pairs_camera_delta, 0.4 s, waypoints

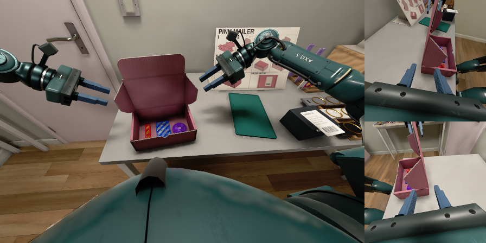R 84 -142 451, -81 45 37, -21 -81 54, 45. L -258 -85 404, 78 21 59, 20 81 -55, 45. Base. Head -10 49. Camera 420, 0 -65 -76

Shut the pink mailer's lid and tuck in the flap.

R: position x=-13 y=+2 z=+1 rotation rx=-0.9 ry=-1.0 rz=+1.0 | L: position x=+13 y=-1 z=+5 rotation rx=-0.4 ry=+1.3 rz=-1.3 | base forward=+0 left=+0 turn_left=+0.0
